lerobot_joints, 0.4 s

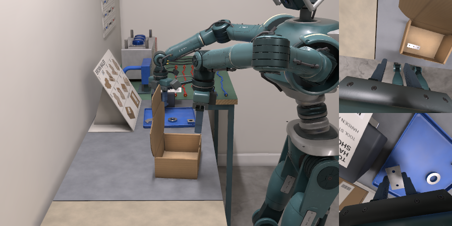R joints 88 53 -116 59 -76 66 -46, 528 -470 51, 1 0 -100, -76 65 0, 33. L joints 119 52 -120 124 -84 73 -119, 391 205 200, 9 -1 -100, -10 -100 0, 45. Torso joints 476. Base. Camera 464 1557 727, 1 -94 -34, -100 -1 -2
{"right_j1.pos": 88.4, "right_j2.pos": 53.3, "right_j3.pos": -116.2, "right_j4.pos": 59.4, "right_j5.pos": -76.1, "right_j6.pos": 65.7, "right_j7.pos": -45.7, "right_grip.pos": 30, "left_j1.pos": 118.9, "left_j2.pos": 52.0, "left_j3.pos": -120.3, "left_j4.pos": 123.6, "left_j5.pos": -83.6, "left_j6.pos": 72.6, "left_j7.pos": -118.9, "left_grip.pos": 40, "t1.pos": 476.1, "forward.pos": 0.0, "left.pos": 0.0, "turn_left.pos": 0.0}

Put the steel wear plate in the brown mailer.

{"right_j1.pos": 100.1, "right_j2.pos": 58.2, "right_j3.pos": -119.0, "right_j4.pos": 81.2, "right_j5.pos": -81.5, "right_j6.pos": 70.3, "right_j7.pos": -33.8, "right_grip.pos": 0, "left_j1.pos": 118.8, "left_j2.pos": 52.0, "left_j3.pos": -120.1, "left_j4.pos": 123.6, "left_j5.pos": -83.6, "left_j6.pos": 72.8, "left_j7.pos": -118.9, "left_grip.pos": 40, "t1.pos": 475.6, "forward.pos": 0.0, "left.pos": 0.0, "turn_left.pos": 0.0}
